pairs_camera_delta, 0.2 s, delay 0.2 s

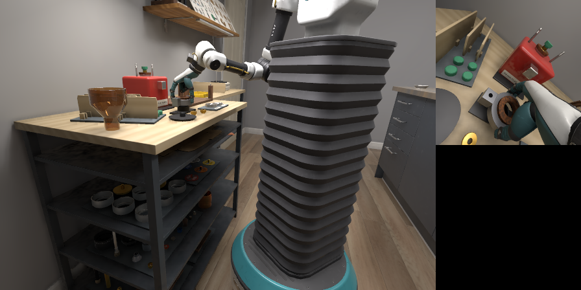R -156 -203 986, -2 94 33, -93 -14 34, 76, tips 15 2 125, 24 92 126, 6 93 125, -10 43 56, -22 42 51. Base. Camera 1025, 2 -95 -32

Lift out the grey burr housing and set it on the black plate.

position x=+2 y=+6 z=+1 rotation rx=+0.6 ry=+1.1 rz=+0.0 grip=-15 thumb thumb_x=+4 thumb_y=+52 thumb_z=-11 index index_x=-2 index_y=-26 index_z=-2 middle middle_x=+0 middle_y=-27 middle_z=-5 ring ring_x=+0 ring_y=+0 ring_z=+0 little little_x=+1 little_y=-1 little_z=+0 | base forward=+0 left=+0 turn_left=+0.0
